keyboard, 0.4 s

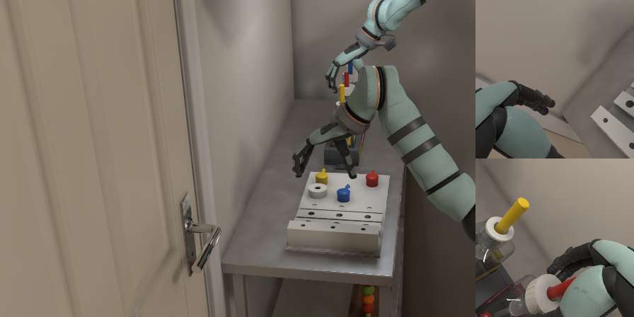R 229 673 1747, 1 100 0, -100 1 1, 48, tips 13 9 105, 20 70 105, 5 70 105. L 119 638 1224, 0 100 -1, 95 0 -31, 81, tips 13 10 103, 18 -89 104, 3 -89 105. Base. Camera 828, -3 44 90, 100 7 0

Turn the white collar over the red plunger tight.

R> q36
